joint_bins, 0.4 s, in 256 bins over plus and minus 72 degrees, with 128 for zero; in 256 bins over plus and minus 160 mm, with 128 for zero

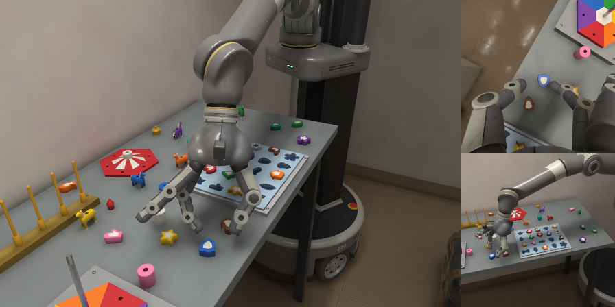R joints -43 68 -6 41 -2 56 51, 701 591 859, 25 33 -91, 86 -52 5, 45, tips 0 -35 176, 30 125 157, 0 33 178, -30 122 160. Torso joints 705. Base. Camera 910 1042 1278, -41 -77 -49, -88 48 -2

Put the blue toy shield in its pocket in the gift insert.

129 132 128 124 130 124 132 75 128 128 128 128 128 128 128 128 128 128 128 128 128 128 128 128
